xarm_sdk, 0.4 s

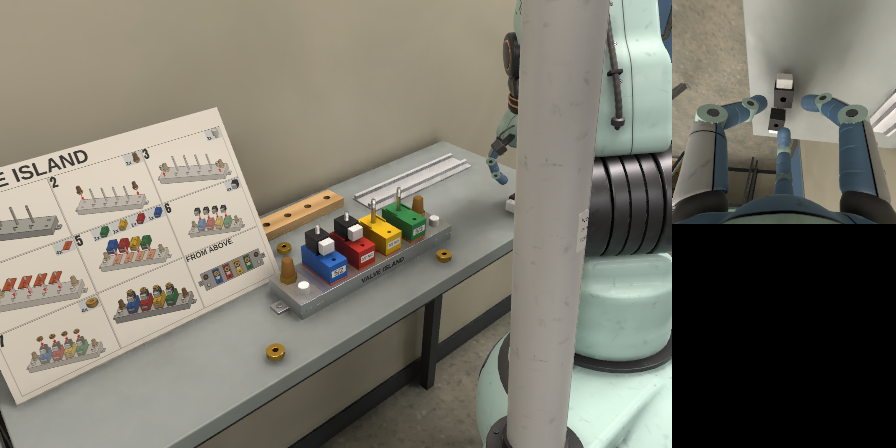R 282 -314 73, 0 -15 -99, 93 -37 6, 45, tips 0 -30 146, 26 15 146, -27 15 147. Base. Camera -241 555 586, 66 -52 -54, -63 -77 -3
arm.set_servo_cartesian([282.1, -314.1, 72.9, 176.8, 7.8, 67.6])
arm.set_gripper_position(270)
arm.move_thumb(0.0, -30.2, 146.4)
arm.move_index(26.5, 15.4, 146.5)
arm.move_middle(-26.7, 15.4, 146.8)
base.move(0.0, 0.0, 0.0)

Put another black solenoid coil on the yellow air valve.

arm.set_servo_cartesian([282.2, -316.0, 54.5, 176.4, 8.1, 66.7])
arm.set_gripper_position(268)
arm.move_thumb(0.0, -30.1, 146.4)
arm.move_index(26.6, 15.7, 146.4)
arm.move_middle(-26.8, 15.5, 146.7)
base.move(-0.1, 0.1, 0.0)
